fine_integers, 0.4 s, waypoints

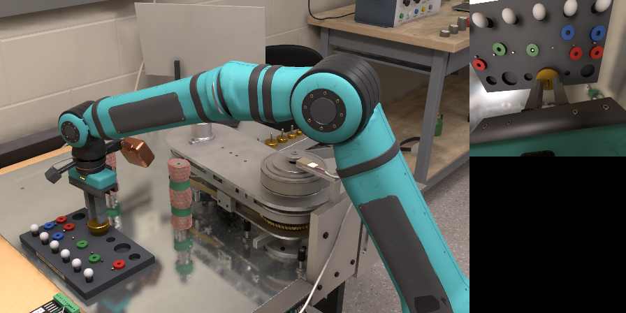R 681 -555 62, 0 0 -100, 61 -79 0, 20. Base. Camera 638 534 730, -22 -87 -45, -97 25 0
68050,-55532,6165,-29719,-10094,11,2028,0,0,0

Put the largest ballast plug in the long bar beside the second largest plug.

68069,-55552,5960,-29718,-10093,18,28,5,10,3
